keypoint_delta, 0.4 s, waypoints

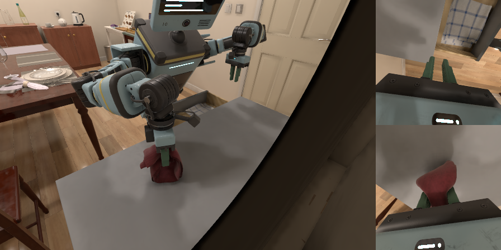R -62 380 362, -1 100 -1, 26 0 -97, 32. L 252 331 888, 0 100 -1, -65 0 76, 20. Base. Camera 1253, 1 58 81, 100 -2 0

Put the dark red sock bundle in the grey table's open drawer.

R507493555491499493497500504
